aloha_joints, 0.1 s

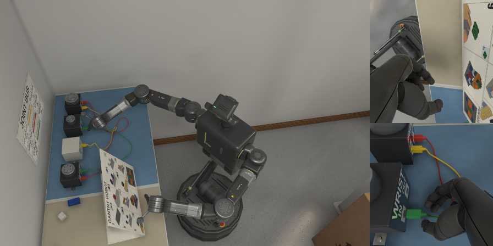R joints 86 74 -97 67 -126 80 -23, 439 -732 36, 47 -33 -82, -78 -60 -21, 20, tips 14 29 124, 24 64 126, 6 64 126, -10 40 66, -21 39 59. L joints 92 13 -81 64 -69 90 -34, 515 -60 146, -15 -85 -50, 24 -52 82, 18, tips 15 -24 125, 16 -70 126, 6 -44 74, -10 -40 66, -21 -39 60. Torso joints 278. Base. Camera 884 498 1652, -45 -41 -79, -70 71 3
[1.612, 0.219, -1.408, 1.115, -1.196, 1.573, -0.601, 0.19, 0.015, -0.024, 0.125, 0.016, -0.070, 0.126, 0.006, -0.044, 0.074, -0.010, -0.040, 0.066, -0.021, -0.039, 0.060, 1.503, 1.300, -1.691, 1.172, -2.201, 1.400, -0.393, 0.21, 0.014, 0.029, 0.124, 0.024, 0.064, 0.126, 0.006, 0.064, 0.126, -0.010, 0.040, 0.066, -0.021, 0.039, 0.059, 0.278, 0.000, 0.000, 0.000]

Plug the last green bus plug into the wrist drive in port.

[1.611, 0.219, -1.408, 1.116, -1.196, 1.573, -0.601, 0.19, 0.015, -0.024, 0.125, 0.015, -0.070, 0.126, 0.006, -0.044, 0.074, -0.010, -0.040, 0.065, -0.021, -0.039, 0.060, 1.503, 1.296, -1.691, 1.164, -2.200, 1.399, -0.397, 0.10, 0.015, 0.034, 0.124, 0.024, 0.059, 0.126, 0.006, 0.058, 0.126, -0.010, 0.040, 0.065, -0.021, 0.039, 0.059, 0.278, 0.000, 0.000, 0.000]
